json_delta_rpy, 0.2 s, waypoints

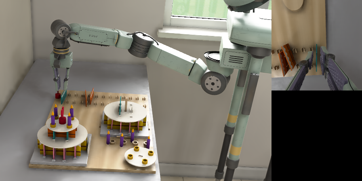R 867 151 899, 0 0 -100, 99 13 0, 18. Camera 336 1499 1570, 14 -89 -43, -98 -19 7

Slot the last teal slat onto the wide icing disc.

{"arm": {"position": {"x": -0.1, "y": -0.6, "z": -33.9}, "rotation": {"roll": 0.0, "pitch": 0.3, "yaw": 0.5}}}
